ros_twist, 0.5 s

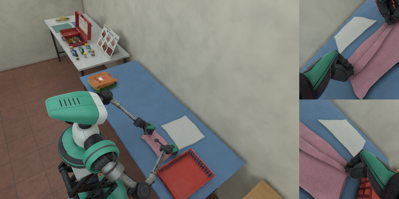R 570 -246 30, 5 2 -100, 98 17 5, 0, tips 15 45 123, 22 50 126, 4 51 126, -13 47 122, -28 49 109. L 537 -13 30, 5 0 -100, -98 17 -5, 0, tips 16 -36 124, 22 -49 125, 4 -48 125, -13 -47 122, -28 -49 109. Base. Camera -104 -753 1395, 45 56 -70, 82 -57 7

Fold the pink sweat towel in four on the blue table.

right_twist: {linear: {x: 0.012, y: -0.001, z: 0.002}, angular: {x: -0.02, y: -0.01, z: 0.00}}
right_gripper: {position: 0.000}
right_thumb: {thumb_x: 0.000, thumb_y: 0.000, thumb_z: 0.000}
right_index: {index_x: 0.000, index_y: 0.000, index_z: 0.000}
right_middle: {middle_x: 0.000, middle_y: 0.000, middle_z: 0.000}
right_ring: {ring_x: 0.000, ring_y: 0.000, ring_z: 0.000}
right_little: {little_x: 0.000, little_y: 0.000, little_z: 0.000}
left_twist: {linear: {x: 0.017, y: -0.009, z: -0.001}, angular: {x: 0.00, y: 0.00, z: 0.00}}
left_gripper: {position: 0.000}
left_thumb: {thumb_x: 0.000, thumb_y: 0.000, thumb_z: 0.000}
left_index: {index_x: 0.000, index_y: 0.000, index_z: 0.000}
left_middle: {middle_x: 0.000, middle_y: 0.000, middle_z: 0.000}
left_ring: {ring_x: 0.000, ring_y: 0.000, ring_z: 0.000}
left_little: {little_x: 0.000, little_y: 0.000, little_z: 0.000}
cmd_vel: {linear: {x: 0.000, y: 0.000}, angular: {z: 0.000}}
